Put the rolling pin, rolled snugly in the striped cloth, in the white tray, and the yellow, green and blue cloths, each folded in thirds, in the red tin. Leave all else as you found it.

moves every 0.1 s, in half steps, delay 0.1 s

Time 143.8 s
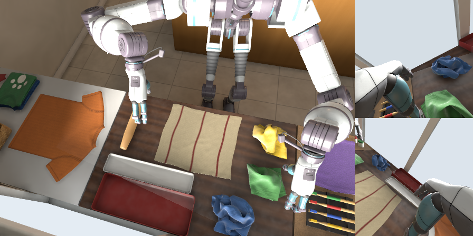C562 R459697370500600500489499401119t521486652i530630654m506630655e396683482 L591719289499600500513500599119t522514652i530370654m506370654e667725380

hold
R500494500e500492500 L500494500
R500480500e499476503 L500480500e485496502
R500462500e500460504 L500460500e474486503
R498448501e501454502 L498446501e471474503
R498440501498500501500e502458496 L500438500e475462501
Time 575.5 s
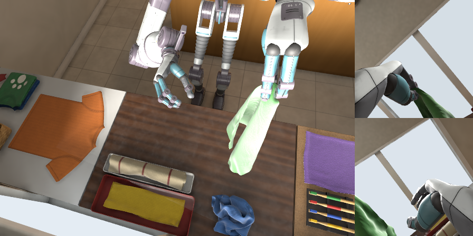C562 R499659354555527421422481440036t522530653i530587655m506587654e439736472 L545597317500586449523550584000t522450653i532436655m506444653e657597403

hold
hold
hold
hold
hold
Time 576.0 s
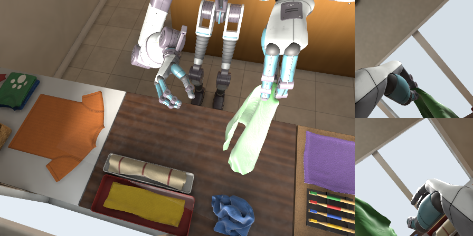C562 R499660354555526420421483441036t522530653i530587655m506587654e442738472 L545597317500586449523550584000t522450653i532436655m506444653e657596403

hold
hold
hold
hold
hold
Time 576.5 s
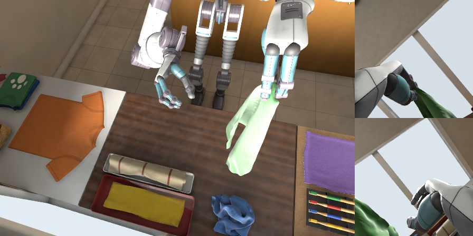C562 R499660354555526420421483441036t522530653i530587655m506587654e442738472 L545597317500586449523550584000t522450653i532436655m506444653e657596403

hold
hold
hold
R501500495501494497500 L500500500500506500500
R501502490502490496500t500504500i500497500m500499500 L499498503502514499500
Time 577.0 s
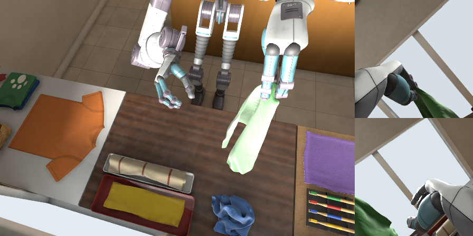C562 R500660354556526421422484440036t522530653i530587655m506587654e441738472 L544597317499586449524550583000t522450653i532436655m506444653e658597403

R501502486501486495500t500500501i500499500 L502498503502522499500
R501502486501484495500t500503500i500497500 L502498503503524501500
R502502483500480493500t500499500i499500500 L502498503501528502500
R501500481500480493500 L500498504503530501500
R500502479502478492500i500501500 L502500503503534501500e528520512
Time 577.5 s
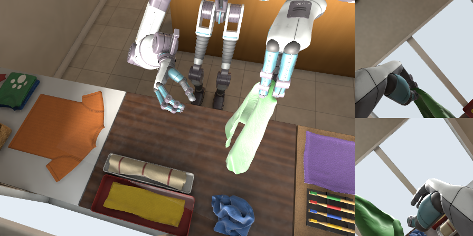C562 R501660350568523431431488428033t522531653i529584655m506586654e436735473 L544597318489587451542548577000t522450653i532436655m506443653e664602405

R500502479502476492500 L501500502503534501500
R501502478501476490500e460472502 L501498502503536501500
R503502477501476490500 L500498504503536501500
R502502476502476492500 L499498503503536501500
R500504477502476492500 L499500503503536501500
